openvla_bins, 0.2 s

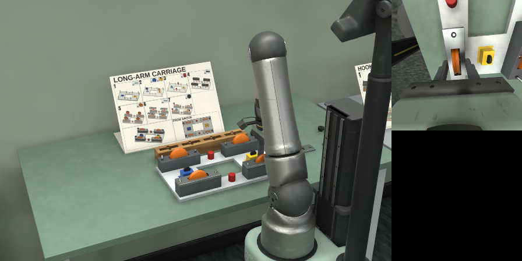R 238 96 1781, 3 89 45, -40 -40 83, 41. Base. Camera 959, -3 -89 -45

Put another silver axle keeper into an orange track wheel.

128 130 129 128 128 128 3 128 128 128
